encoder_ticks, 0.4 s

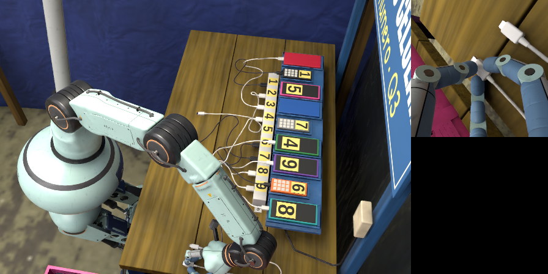R joints 46 61 64 -12 90 -23, 243 -406 15, -67 25 -70, 66 -24 -71, 12, tips 0 -11 144, 14 5 145, -14 5 145. Torso joints 243. Base. Camera 223 -912 1232, 8 61 -78, 99 -15 -1
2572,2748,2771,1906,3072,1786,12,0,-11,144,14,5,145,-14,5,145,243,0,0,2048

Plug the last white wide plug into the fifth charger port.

2571,2723,2791,1903,3075,1782,0,0,-5,141,-1,0,138,1,0,138,243,0,0,2048
